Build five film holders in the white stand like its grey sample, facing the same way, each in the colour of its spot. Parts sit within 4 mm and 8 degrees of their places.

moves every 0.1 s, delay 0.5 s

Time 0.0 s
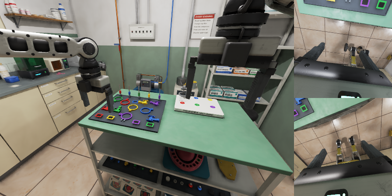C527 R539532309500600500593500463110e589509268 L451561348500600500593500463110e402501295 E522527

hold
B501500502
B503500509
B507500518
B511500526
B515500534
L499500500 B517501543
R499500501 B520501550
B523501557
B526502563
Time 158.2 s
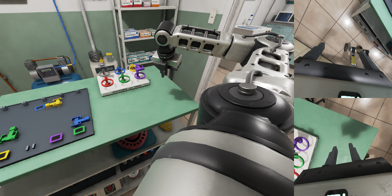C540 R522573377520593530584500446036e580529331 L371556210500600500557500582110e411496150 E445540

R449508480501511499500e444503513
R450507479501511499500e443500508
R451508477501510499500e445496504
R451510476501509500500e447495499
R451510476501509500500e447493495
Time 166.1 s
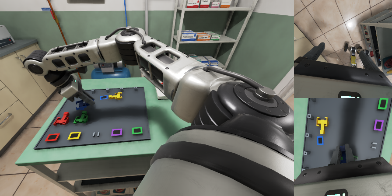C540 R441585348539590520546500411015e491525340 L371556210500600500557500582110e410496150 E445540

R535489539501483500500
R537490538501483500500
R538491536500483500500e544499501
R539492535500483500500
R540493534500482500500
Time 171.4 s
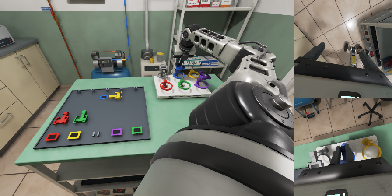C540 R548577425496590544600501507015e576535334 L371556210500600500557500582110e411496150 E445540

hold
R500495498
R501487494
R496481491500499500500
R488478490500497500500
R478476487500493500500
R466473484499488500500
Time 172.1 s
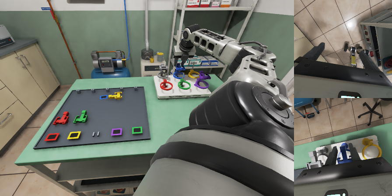C540 R548578425496590544600501507036e576536334 L371556210500600500557500582110e411496150 E445540

R460473482499484500500
R460475482500482499500
R463479483500482500500
R465483484499482500500
R466486485499482500500
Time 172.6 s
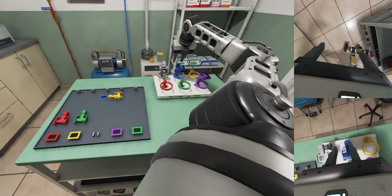C540 R543568420494590544599501513036e577536333 L371556210500600500557500582110e411496150 E445540

R468489485500482500500
R469493485500482500500
R470497486500481500500
R470500486500481500500
R471502486500482501500
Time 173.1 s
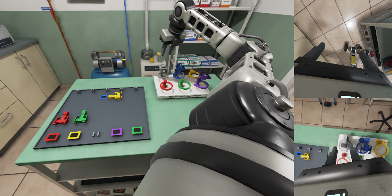C540 R522555410481590539590500543036e573533336 L371556210500600500557500582110e411496150 E445540

R472505486500482501500
R472508486499482500500
R471510486500482500500e491494505
R471512486500482500500e491494504
R472515485500482500500e490495505
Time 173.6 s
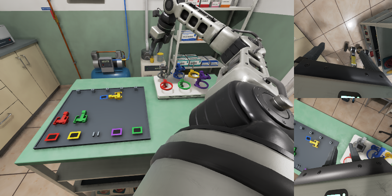C540 R506552402469590530570500572036e569530339 L371556210500600500557500582110e411496150 E445540

R471518485500482500500e489495505
R470521484500482500500e486495505
R469523483500482500500e484495507
R468526483500482501500
R466532482500482500500
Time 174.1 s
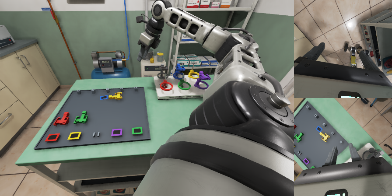C540 R490557394461590518541500591036e565529341 L371556210500600500557500582110e410496150 E445540

R465536482500483500500
R464538482500484500500
R468536484500487500500
R473532486500491501500
R480525490500495501500
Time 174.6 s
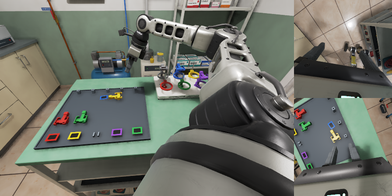C540 R473569385457590503508500600036e557526345 L371556210500600500557500582110e411496150 E445540

R488519495
R494512498
R498505500500500500500
hold
hold
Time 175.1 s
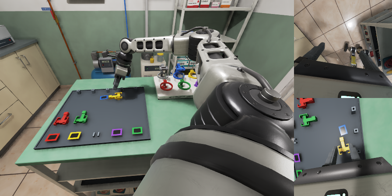C540 R455588376458590492482500598036e543528349 L371556210500600500557500582110e411496150 E445540

hold
hold
hold
hold
R495509499e495499500
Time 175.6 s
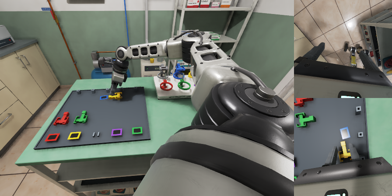C540 R452594375458590491480500598036e539529350 L371556210500600500557500582110e410496150 E445540

R491518498e489501501
R491520499500501501500
R493516499
R496509499500500500500
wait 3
R500500500500500500464
